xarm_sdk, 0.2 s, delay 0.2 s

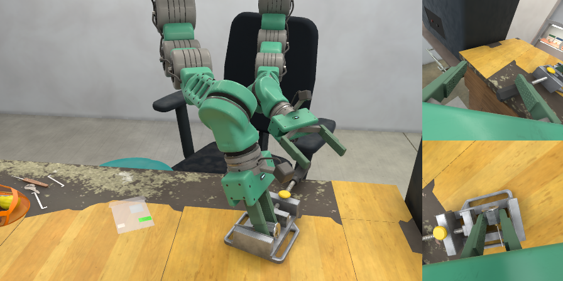R 658 -531 20, 35 12 -93, 32 -95 0, 27. L 588 -265 53, 93 -18 -32, -19 -98 -1, 104. Base. Camera 1013 -985 496, -67 59 -45, 66 75 0
right.set_servo_cartesian([658.1, -531.4, 20.5, -180.0, -21.4, 18.8])
right.set_gripper_position(220)
left.set_servo_cartesian([587.5, -264.8, 53.0, -178.8, -71.6, -12.3])
left.set_gripper_position(850)
base.move(0.0, 0.0, 0.0)

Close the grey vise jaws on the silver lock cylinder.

right.set_servo_cartesian([658.1, -531.4, 17.5, -180.0, -21.5, 18.7])
right.set_gripper_position(342)
left.set_servo_cartesian([587.3, -264.7, 53.0, -178.8, -71.6, -12.3])
